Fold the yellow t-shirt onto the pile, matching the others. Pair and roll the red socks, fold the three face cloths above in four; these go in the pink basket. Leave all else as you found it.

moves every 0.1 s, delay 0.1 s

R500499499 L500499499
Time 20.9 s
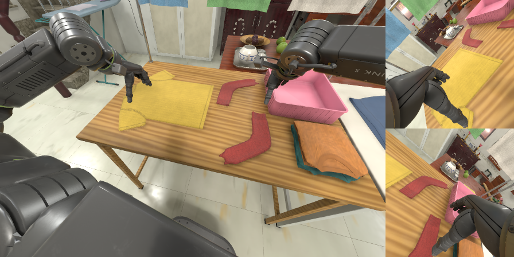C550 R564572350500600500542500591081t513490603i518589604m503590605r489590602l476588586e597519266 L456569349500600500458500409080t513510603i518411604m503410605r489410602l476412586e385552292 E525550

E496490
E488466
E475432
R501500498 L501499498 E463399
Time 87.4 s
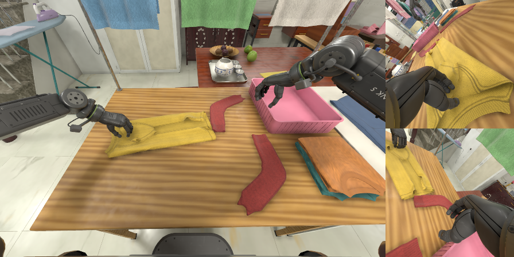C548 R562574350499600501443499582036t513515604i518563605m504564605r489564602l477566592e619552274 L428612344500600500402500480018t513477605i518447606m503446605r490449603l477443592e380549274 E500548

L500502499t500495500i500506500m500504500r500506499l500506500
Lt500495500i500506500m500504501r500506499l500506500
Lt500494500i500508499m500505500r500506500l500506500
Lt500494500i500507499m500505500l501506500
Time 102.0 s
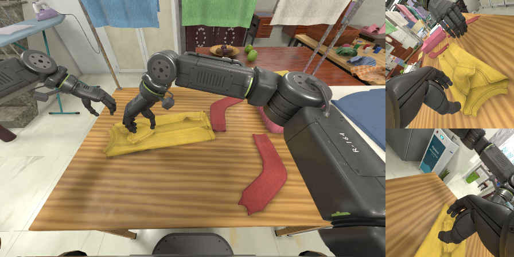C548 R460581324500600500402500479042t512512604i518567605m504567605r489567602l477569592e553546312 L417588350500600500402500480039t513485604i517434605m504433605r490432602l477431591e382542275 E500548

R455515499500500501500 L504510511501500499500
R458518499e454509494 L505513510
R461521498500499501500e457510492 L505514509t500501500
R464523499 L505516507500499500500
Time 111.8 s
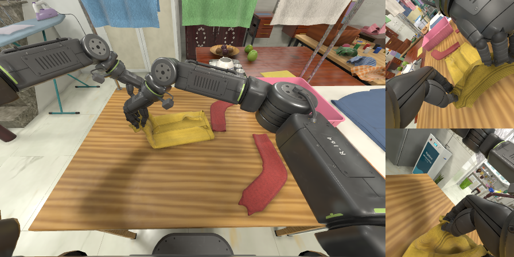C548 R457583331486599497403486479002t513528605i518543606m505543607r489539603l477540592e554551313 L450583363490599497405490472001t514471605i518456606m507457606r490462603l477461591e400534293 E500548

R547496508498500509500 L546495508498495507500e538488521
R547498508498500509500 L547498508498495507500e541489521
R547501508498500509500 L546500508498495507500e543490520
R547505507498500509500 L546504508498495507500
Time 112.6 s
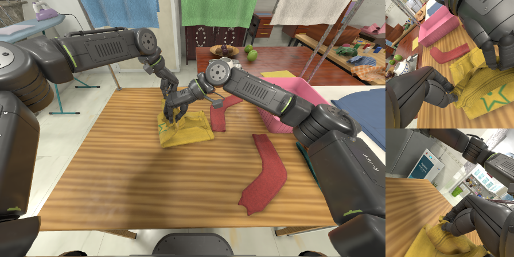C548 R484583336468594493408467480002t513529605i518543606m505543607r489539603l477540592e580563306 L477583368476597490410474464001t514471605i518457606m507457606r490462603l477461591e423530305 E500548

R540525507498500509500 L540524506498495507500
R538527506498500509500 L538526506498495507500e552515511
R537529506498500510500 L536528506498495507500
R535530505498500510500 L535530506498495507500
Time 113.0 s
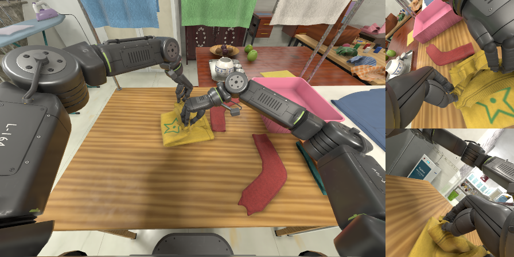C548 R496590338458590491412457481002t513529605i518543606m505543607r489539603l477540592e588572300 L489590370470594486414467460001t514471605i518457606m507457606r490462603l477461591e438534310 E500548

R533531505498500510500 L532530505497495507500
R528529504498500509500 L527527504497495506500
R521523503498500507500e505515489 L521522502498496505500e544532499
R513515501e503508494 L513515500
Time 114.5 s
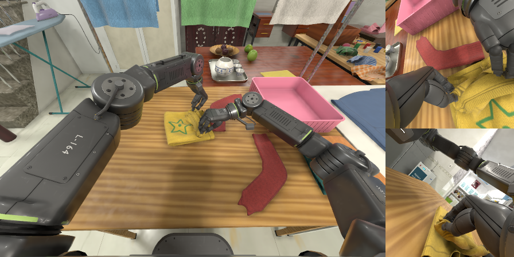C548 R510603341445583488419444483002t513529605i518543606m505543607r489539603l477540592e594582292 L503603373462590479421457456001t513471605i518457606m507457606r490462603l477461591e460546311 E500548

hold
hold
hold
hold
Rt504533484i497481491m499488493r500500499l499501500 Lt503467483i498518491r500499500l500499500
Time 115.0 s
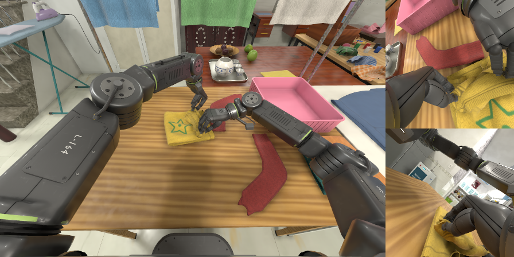C548 R509603341445583488419444483002t513529605i518543606m505543607r489539603l477540592e594582292 L502603373462590479421457456001t513471605i518457606m507457606r490462603l477461591e460546311 E500548

Rt502520492i499492496m499498497r500506500l498506501 Lt501480491i499508496m497503497r499494500l499494501
Rt500501498i499508500m498509498r499517501l498514501 Lt500499498i500491500m496490499r499485501l498485501
Rt499491500i499513500m497513498r500516501l500518500 Lt499509500i500485500m497485500r500483501l500481500
Rt499488500i499515500m498514499r501510499 Lt499512500i499487499m498486499r500489500l501487500
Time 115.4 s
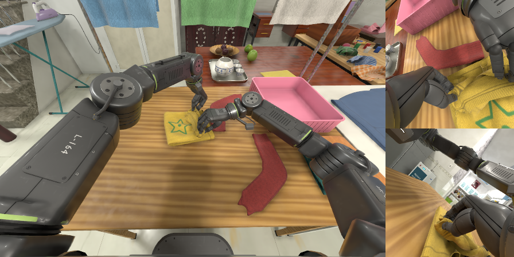C548 R509603341445583488419444483006t513530604i518548606m504549606r488550603l475549593e594582292 L502603373462590479421457456005t513470604i518452606m504452605r489452603l475451593e460546311 E500548

Rt499489500i499511498m499509499r501506499 Lt499512501i499489499m499491500r501493499
Rt500496500i500504499m500503500r501504499l501503499 Lt500505500i500496499m500497499r500496499l501497500
Ri500499499 Lt501500500i500499500
Li500502500m500501500r500498500
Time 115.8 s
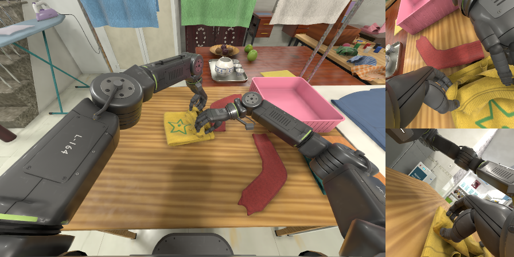C548 R509603341445583488419444483028t513519604i518560605m504559605r490559602l477560592e594582292 L502603373462590479422457456028t512481604i517440605m503441605r489442602l477440592e460546311 E500548

Ri500499500l500501500 Li500499500m500499500
R498500499500500499500t500501500 L498500498t500494499i500501500m500501500r500503500l500503500
R498500499501500497500 L498500498501501498500t500490499i500503500
R498501499502500494500 L498500497502503495500t501489498m500502500
R499501499503499491500 L499500497504504492500t500493499m500502500r500502500l500502500
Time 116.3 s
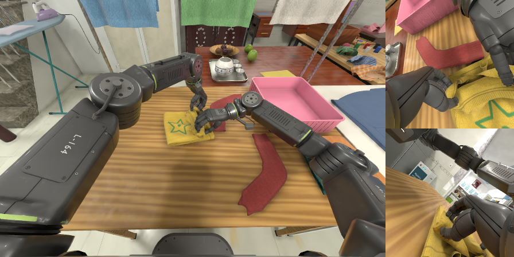C548 R509603341446584488418445483026t513520604i518559605m504559605r490559602l477561592e594582292 L502603373463591479421458456019t513474604i517442605m503442605r489444602l477442592e459546311 E500548

R501501500503499488500 L501500497505505490500t500498500i500502500m500502500r500503500l500503500e475502504
R506501501503500486500 L506500499505505489500t500502501i500501500m500502500r500503500
R512501502503500485500 L511501501505506488500t500502501r500503500l500503499
R517501503503500485500 L516501502505506488500t500502500
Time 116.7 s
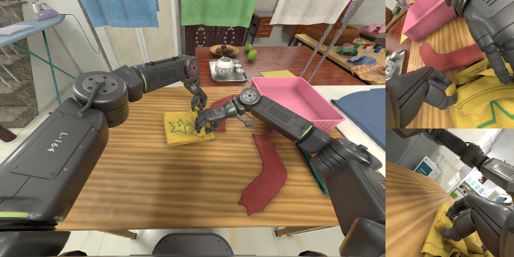C548 R510604341457590491412456481026t513520604i518559605m504559605r490559602l477561592e594579294 L503604373471595486415468458015t513471604i517444605m503444605r489447602l477445592e452545312 E500548

R520501503503500485500 L520502502506506488500m500501500r500502500
R520501504503500485500 L520502502506505488500t500501500l500501500
R519502503504500485500e504483503 L519502502505505488500
R519501503504500485500e503482504 L518502503505505488500t500501500
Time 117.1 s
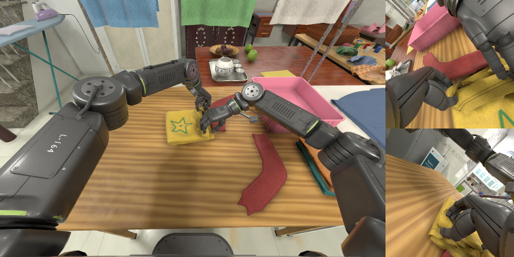C548 R517604342472596493407471479026t513520604i518559605m504559605r490559602l477561592e596574295 L510605374482598493409481462016t513473604i517444605m503445605r489449602l477447591e450548312 E500548

R519502503504500485500e503481504 L519502503505505488500
R519501503503500485500e503479504 L519502503505505488500t500501500
R520500504503500486500e503480503 L520501503504504488500t500504500i500499500m500498500r500495500l500495500
R521499504502500488500e504479502 L522500503503503489500t500506500i500497500m500497500r500492500l500492500
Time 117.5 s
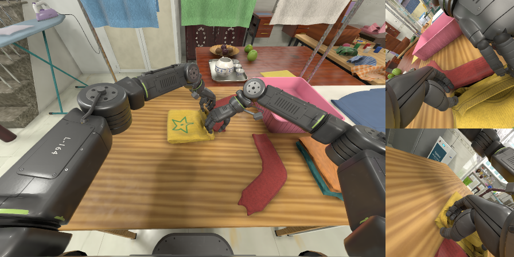C548 R523606344487599497403487478026t513520604i518559605m504559605r490559602l477561592e597569295 L516605376495600498406494467017t513475604i517444605m503445605r489449602l477448591e451552312 E500548

R522498504502500491500e505482500 L523499504503501491500t500505500
R522497504502500493500e505482500 L522498503503500492500
R519496503502500494500e505484499 L517496502503499493500
R514495502e503486500 L511494501502498494500
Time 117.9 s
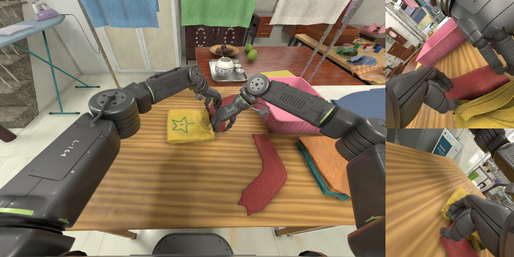C548 R530605345497600499402497478026t513520604i518559605m504559605r490559602l477561592e599562295 L524605377505600501405505468026t513480604i517441605m503442605r489441602l477440591e455555312 E500548

R510492500500501497500e503489499 L504492499502497496500
R507488500e502488500 L501488499502496497500
R506484499500502499500e502488500 L499484498501495497500
R504480498e503489498 L499480498501495497500
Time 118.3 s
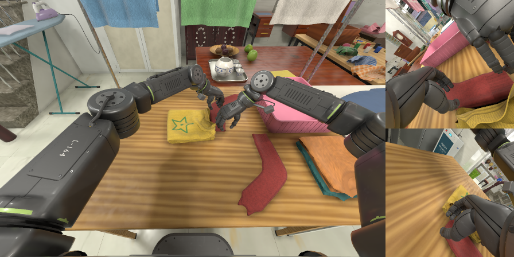C548 R534603346500600500402500479026t513520604i518559605m504559605r490559602l477561592e601558295 L526603378509600503407510466026t513480604i517441605m503442605r489441602l477440591e455555312 E500548

R503476498500502500500e504487497 L499477498501495498500
R502473497e503482499 L498473498501495498500
R502473497e501481499 L499472498501495498500
R501474497500501500500e502483498 L499474498501496498500
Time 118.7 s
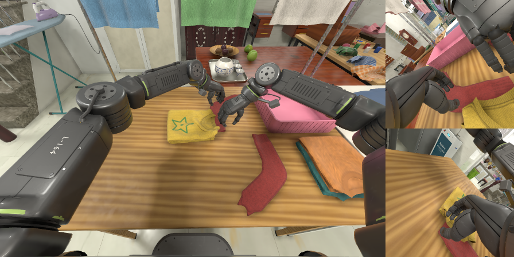C548 R535596346500600500402500481026t513520604i518559605m504559605r490559602l477561592e602554294 L526596378511599505409512461026t513480604i517441605m503442605r489441602l477440591e451551312 E500548

R500480497 L499479498
R500487497 L499487499500498499500
hold
R499497499
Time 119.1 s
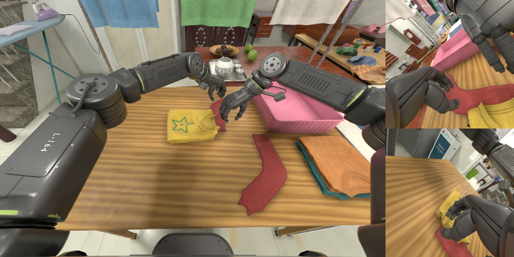C548 R536590345500600500402500482026t513520604i518559605m504559605r490559602l477561592e603549293 L526590378512599506410514458026t513480604i517441605m503442605r489441602l477440591e449547312 E500548

hold
L499499498
hold
Rt500495500i500505500m500505500r500505500l500505500 L496498498t500506500i500495500m500494500r500494500l500494500
R499498499t500489500i500510500m500510500r500510500l501508500 L488494498500498500500t500511500i500489500m500488500r500490500l501490500
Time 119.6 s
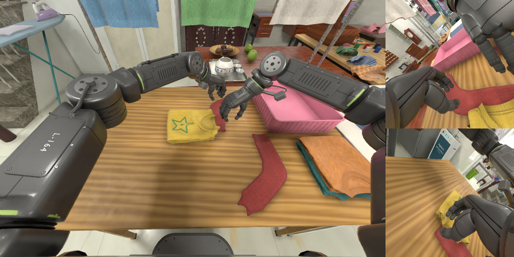C548 R536590345500600500402500482026t513520604i518559605m504559605r490559602l477561592e603549293 L526590378512599506411514457026t513480604i517441605m503442605r489441602l477440591e449547312 E500548

R499497499t500484500i500515500m500514500r500514500l500515499 L478489498500495501500t500511500i500489500m500489500r500489500l500489500
R498495499t500482500i500517500m500516500r500517500l500516497 L465483497500492501500m500493500
R497495499t500482500i500515501m500518500r500517500l500516495e498492501 L456479495499490502500
R496494500t500484499i500513500m500517500r500514500l500512495e496491503 L450477493499489501500l500499500
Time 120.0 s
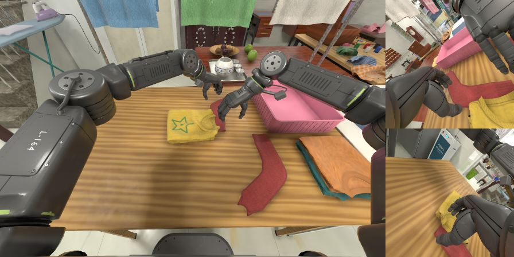C548 R536589345500600500402500482062t513502605i518577605m504576606r490577603l477578590e603549293 L519587378511599506413513453049t513491604i517430605m503430605r489430602l477428592e443544312 E500548

R495495500e495490504 L448478492499489502500
R495495500i500505499r500506499 L448479491499489502500
R494496500 L448482491498489502500
R493497500501501500500 L448485490498489502500
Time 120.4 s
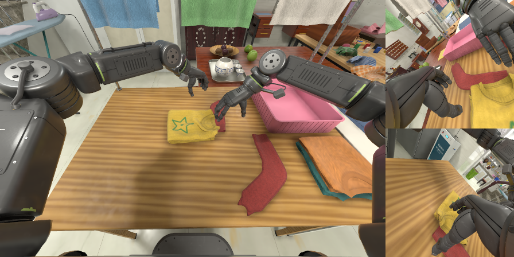C548 R535588345500600500402500482081t512490603i518587605m504590606r490589602l477588586e602547294 L504581376509599507419511443050t513492604i517429605m503430605r489429602l477427592e429537309 E500548

R492499501 L448488488499489501500e461486482
R489499502500502500500 L449489486499490501500e461487479
R485500503500502500500 L449490483500492500500e459489476
R481500505500502500500 L449491480500493500500e460492475
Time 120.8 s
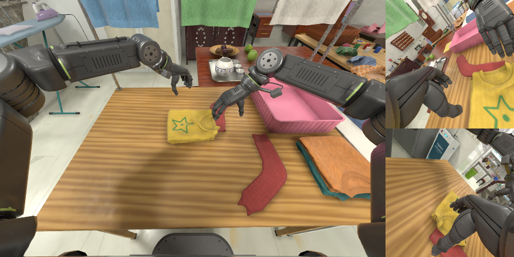C548 R532588346500600500401500483081t512490603i518589604m504590606r490590602l477588586e601546295 L488577372507600507426509434050t513492604i517429605m503430605r489429602l477427592e416532303 E500548

R478501506 L449493477499493500500e459494472
R475501507500502500500 L449494475499492500500
R473501508 L450494473499492500500
R471502508500502500500 L450494471500493500500
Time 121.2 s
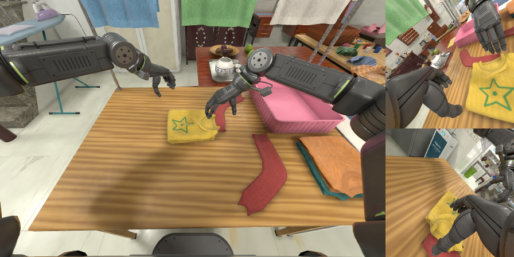C548 R525588348500600500401500485081t512490603i518589604m504590606r490590602l477588586e597546298 L472575366507600507432510428050t513492604i517429605m503430605r489429602l477427592e403529294 E500548

R470502509501502500500 L451495469500493501500
R469503509501502500500 L451495469499493501500
R470503508501502500500e476498513 L451497469499493501500e467507460
R471503507501502500500 L451497469499493500500e469509459
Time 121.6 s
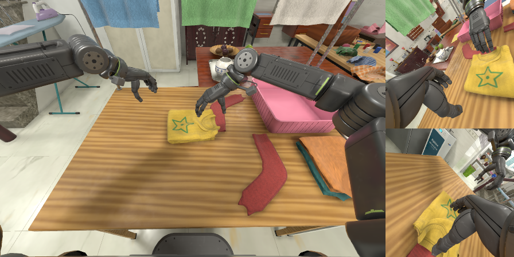C548 R516589351500600500401500487081t512490603i518589604m504590606r490590602l477588586e590546303 L457573357506600508437510423050t513492604i517429605m503430605r489429602l477427592e390530282 E500548

R473504507500502500500 L452499469500492500500
R475507506500502501500 L452500470501492499500
R477512505 L452502470502491499500
R478518505 L452505471503491499500
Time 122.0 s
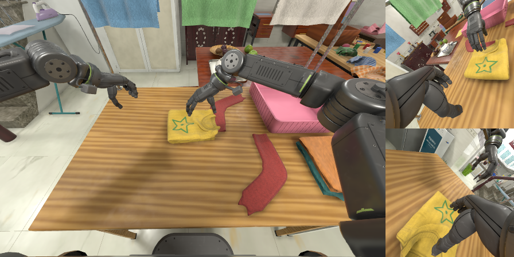C548 R508591354500600500401500489081t512490603i518589604m504590606r490590602l477588586e583546306 L442573348506599509444511418050t513492604i517429605m503430605r489429602l477427592e380534269 E500548

R479523504501501500500 L453507470503491498500
R479529503 L454510470503491498500
R480531503501501500500 L457511471503491498500
R484528502 L463510475503492499500
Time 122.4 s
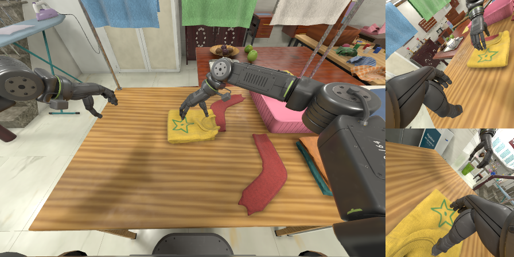C548 R501598355500600500401500490081t512490603i518589604m504590606r490590602l477588586e577549309 L427575339507599513453515413050t513492604i517429605m503430605r489429602l477427592e373543253 E500548

R488522501 L473508481502494499500
R494513500500501500500 L484504488
hold
hold
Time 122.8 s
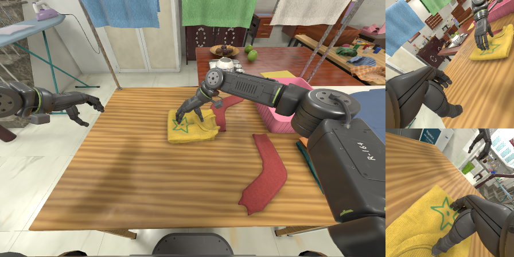C548 R497605356500600500400500490081t512490603i518589604m504590606r490590602l477588586e573554310 L419578334508598516459518411050t513492604i517429605m503430605r489429602l477427592e371551242 E500548

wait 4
L502499499
R502499500 L503499500
hold
hold
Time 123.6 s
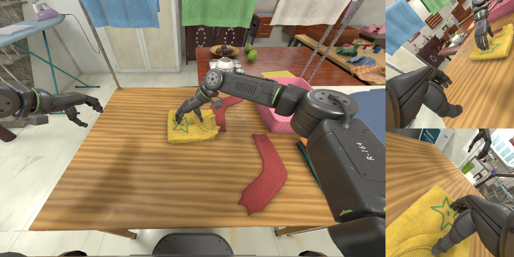C548 R497605356500600500400500491081t512490603i518589604m504590606r490590602l477588586e573554310 L419578334508598516459518411050t513492604i517429605m503430605r489429602l477427592e371551241 E500548

hold
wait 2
R501501499
R502503499
R502505498
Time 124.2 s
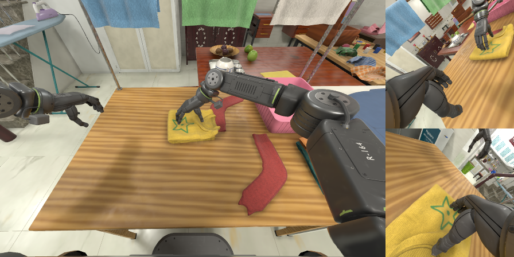C548 R497605356500600500400500491081t512490603i518589604m504590606r490590602l477588586e573554310 L419578334508598516459518411050t513492604i517429605m503430605r489429602l477427592e371551241 E500548

R501505498
R501506498
R501506499
R501506499
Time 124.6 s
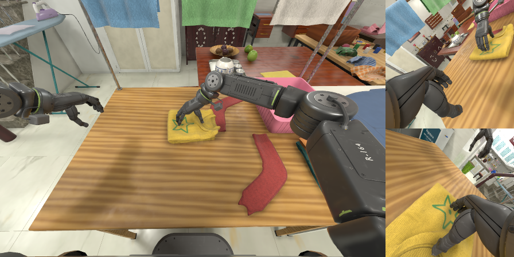C548 R497607356500600500400500491081t512490603i518589604m504590606r490590602l477588586e573555310 L419578334508598516459518411050t513492604i517429605m503430605r489429602l477427592e371551241 E500548

R501505499
R501505499
R501506499501500501500
R501506499
